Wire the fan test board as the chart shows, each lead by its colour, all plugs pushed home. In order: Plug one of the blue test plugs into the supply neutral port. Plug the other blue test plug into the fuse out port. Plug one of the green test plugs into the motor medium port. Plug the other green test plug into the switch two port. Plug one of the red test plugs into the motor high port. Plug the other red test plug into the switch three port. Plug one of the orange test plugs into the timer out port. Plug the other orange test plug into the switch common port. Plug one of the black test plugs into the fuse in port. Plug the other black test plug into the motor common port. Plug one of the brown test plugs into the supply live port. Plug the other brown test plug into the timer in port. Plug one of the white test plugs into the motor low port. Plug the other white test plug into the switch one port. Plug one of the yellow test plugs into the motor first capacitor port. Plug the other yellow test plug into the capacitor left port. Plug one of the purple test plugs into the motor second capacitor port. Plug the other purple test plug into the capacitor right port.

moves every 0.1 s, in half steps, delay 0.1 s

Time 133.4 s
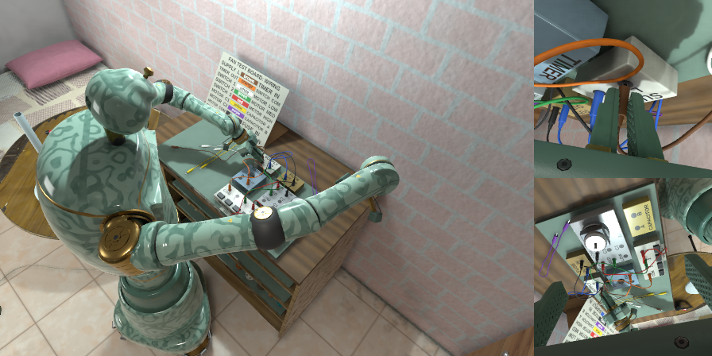C550 R559698395474592529426500432110e510658347 L512774503564576488519500598009e411713530

L496524500
hold
L502502501500500500500
L500502500500500504500
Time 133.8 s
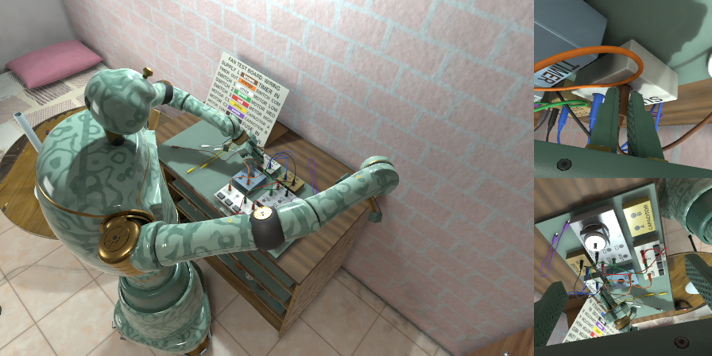C550 R559698395474592529426500432110e510658347 L513775503565575488519500598010e411713530

L500502500
hold
hold
hold
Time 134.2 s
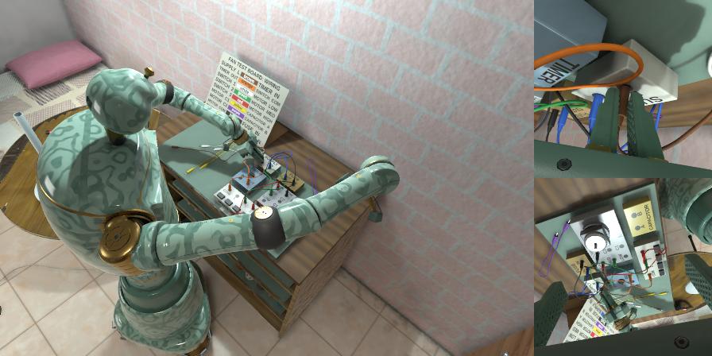C550 R559698395474592529426500432110e510658347 L513775503564576488519500598009e412713530

L497502501499500502510
L496502500501500503500
hold
hold
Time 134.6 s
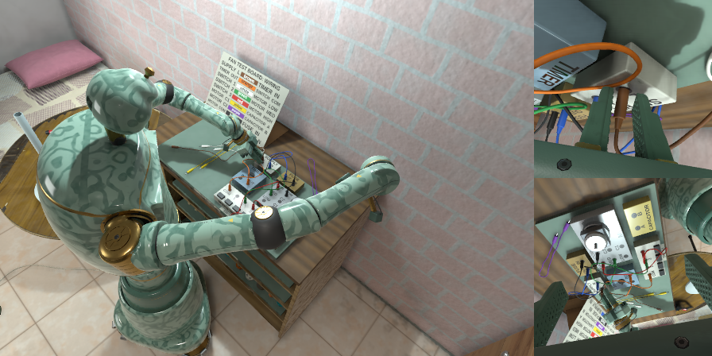C550 R559698395474592529426500432110e510658347 L512775503563577488519500598019e412713530

hold
L496492500
L491484501
L481464503500500504500
L474442504501500509500
